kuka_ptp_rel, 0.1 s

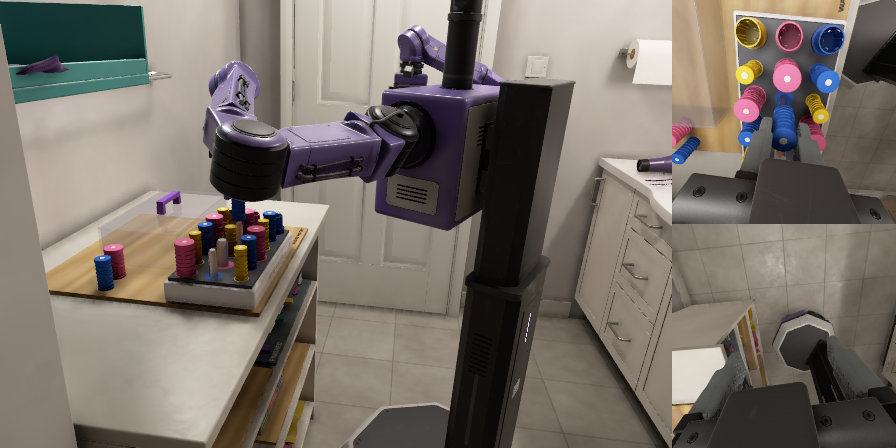R joints 157 89 53 123 46 151 -148, 353 -372 1062, 0 0 -100, -83 -55 0, 94. L joints 120 90 75 134 -36 -124 21, 353 323 971, 0 0 -100, -93 -37 0, 28. Torso joints 691. Camera -366 990 1266, 54 -77 -34, -81 -59 4

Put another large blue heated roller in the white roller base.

L: PTP_REL {A1 -0.29, A2 0.15, A3 -0.30, A4 0.15, A5 -0.82, A6 0.62, A7 -0.44}
L: GRIP(19.8)
